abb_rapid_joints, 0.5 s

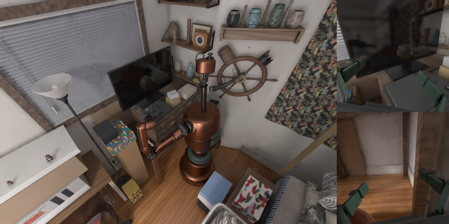R joints -10 0 57 19 117 -88 6, 169 -273 389, 99 6 -15, 8 -98 18, 138. L joints 26 67 63 116 -81 87 -16, 410 409 1363, 89 -45 -7, -44 -83 -34, 138. Torso joints 325. Camera -500 924 2256, 54 -47 -70, -70 -71 -6
T_ROB_R: MoveAbsJ [-10.3,0.5,57.2,19.1,117.4,-88.4,5.8], vmax, fine, tool0;
T_ROB_R: g_MoveTo 138.0;
T_ROB_L: MoveAbsJ [25.7,66.7,63.4,116.4,-81.4,87.0,-15.7], vmax, fine, tool0;
T_ROB_L: g_MoveTo 138.0;
Set_torso [324.7];

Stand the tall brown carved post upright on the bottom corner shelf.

T_ROB_R: MoveAbsJ [-12.9,-3.4,57.0,28.5,116.3,-85.8,10.2], vmax, fine, tool0;
T_ROB_L: MoveAbsJ [24.3,67.3,62.5,115.9,-81.2,85.6,-16.0], vmax, fine, tool0;
Set_torso [343.0];
